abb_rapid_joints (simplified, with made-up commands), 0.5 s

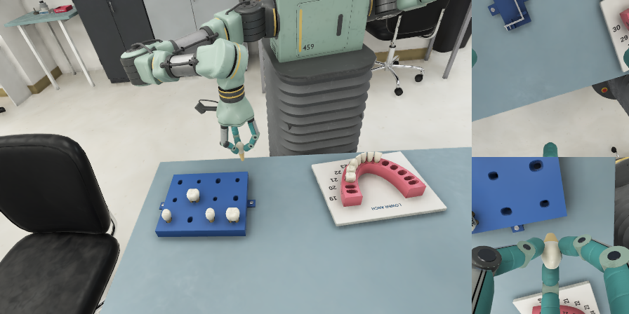R joints 85 64 -77 124 -130 122 69, 395 -309 153, 0 -1 -100, -63 78 -1, 17, tips 0 -15 146, 15 9 147, -15 9 146. L joints 116 39 -107 69 -112 120 -103, 576 323 291, 0 0 -100, 0 -100 0, 142, tips 0 82 147, 71 -41 147, -71 -41 147. Torso joints 296. Base. Camera 987 -313 628, -76 -1 -65, 9 99 -13
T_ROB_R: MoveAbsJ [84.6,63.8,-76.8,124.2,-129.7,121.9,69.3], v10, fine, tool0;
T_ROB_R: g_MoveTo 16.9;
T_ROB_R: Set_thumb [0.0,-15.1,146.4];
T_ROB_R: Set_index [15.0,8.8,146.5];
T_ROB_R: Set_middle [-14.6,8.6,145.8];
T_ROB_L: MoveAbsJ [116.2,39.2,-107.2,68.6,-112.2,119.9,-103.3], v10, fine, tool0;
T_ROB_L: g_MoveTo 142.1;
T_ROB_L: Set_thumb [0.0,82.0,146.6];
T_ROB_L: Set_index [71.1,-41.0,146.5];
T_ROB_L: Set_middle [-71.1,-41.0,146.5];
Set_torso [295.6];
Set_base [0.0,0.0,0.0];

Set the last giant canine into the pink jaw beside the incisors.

T_ROB_R: MoveAbsJ [83.3,42.3,-74.8,123.0,-134.0,127.0,94.0], v300, fine, tool0;
T_ROB_R: g_MoveTo 2.1;
T_ROB_R: Set_thumb [0.0,-4.0,141.3];
T_ROB_R: Set_index [1.0,-0.2,139.1];
T_ROB_R: Set_middle [-2.3,0.6,139.4];
T_ROB_L: MoveAbsJ [116.2,39.3,-107.2,68.8,-112.2,119.9,-103.2], v10, fine, tool0;
Set_base [0.1,0.0,0.0];
